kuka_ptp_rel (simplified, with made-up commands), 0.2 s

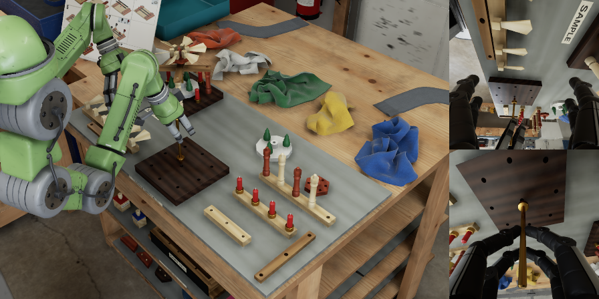R joints -22 -15 50 93 111 142 66, 490 -90 1006, 36 -10 -93, 26 96 0, 1, tips 19 -10 145, 18 7 146, -18 5 145, -18 -5 145. L joints 10 -17 72 59 151 150 -53, 490 143 1008, 4 -50 -87, 100 9 0, 126, tips 18 74 147, 18 -74 147, -18 -74 147, -18 74 147. Torso joints 774. Base. Camera -177 -999 1885, 51 57 -64, 73 -68 -2

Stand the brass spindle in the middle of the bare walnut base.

R: PTP_REL {A1 0.18, A2 0.10, A3 -0.16, A4 0.01, A5 0.20, A6 -0.18, A7 0.00}
R: GRIP(0.0)
